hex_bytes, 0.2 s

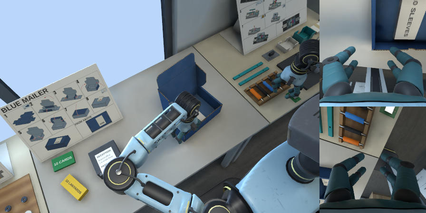R 472 810 558, -1 100 0, 78 1 -62, 34, tips 19 -25 131, 19 25 131, -19 25 131, -19 -25 131. L 51 857 400, 0 100 1, 78 -1 63, 74, tips 18 45 131, 19 -46 131, -19 -45 131, -19 45 131. Base. Camera 1752, -5 85 52, 100 6 0

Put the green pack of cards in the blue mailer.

7FB8007FE800800800B0C8008008008008008008008008008008008008AC5978118047FD6BA54E800800800800800800800800800800800800800800800
